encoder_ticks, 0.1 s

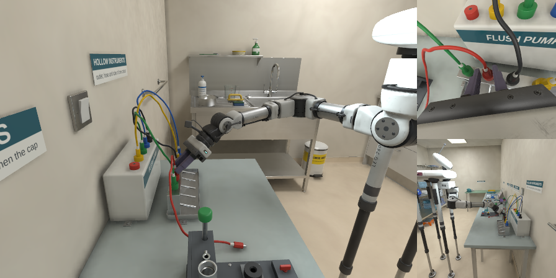R joints 77 88 -96 101 -96 33 4, 859 -161 957, 72 29 -63, 38 -93 0, 26. Torso joints 669. Base. Camera 805 550 1325, -7 -94 -35, -100 7 1
2919,3054,954,3193,956,2427,2095,26,669,0,0,2048

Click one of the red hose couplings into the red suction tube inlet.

2923,3053,953,3196,956,2426,2095,27,668,0,0,2048
